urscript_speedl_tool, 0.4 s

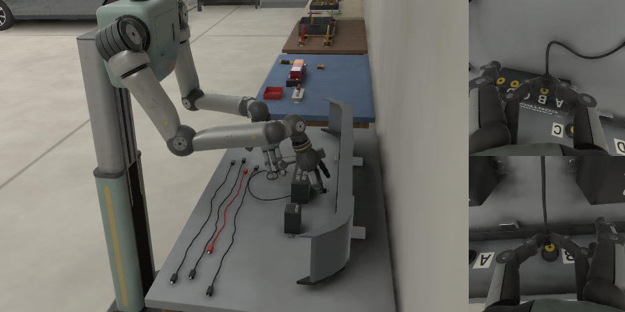R 250 794 1440, 37 93 -7, 19 -1 98, 6, tips 0 -13 143, 23 80 144, 0 11 145, -23 80 144. L 140 834 1666, 33 90 -27, 24 19 95, 6, tips 0 12 144, 23 -78 145, 0 -12 146, -23 -78 145. Base. Camera 896, -2 42 91, 100 4 0

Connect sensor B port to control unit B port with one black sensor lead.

speedl(in_tool([-0.019, 0.000, 0.014, 0.00, 0.00, 0.00]), a=5) # right
rq_move(255) # right
set_thumb([0.000, 0.000, 0.000]) # right
set_index([0.000, 0.000, 0.000]) # right
set_middle([0.000, 0.000, 0.000]) # right
set_ring([0.000, 0.000, 0.000]) # right
speedl(in_tool([-0.020, 0.002, 0.017, 0.00, 0.00, 0.00]), a=5) # left
rq_move(255) # left
set_thumb([0.000, 0.000, 0.000]) # left
set_index([0.000, 0.000, 0.000]) # left
set_middle([0.000, 0.000, 0.000]) # left
set_ring([0.000, 0.000, 0.000]) # left
set_base([0.000, 0.000, 0.000])
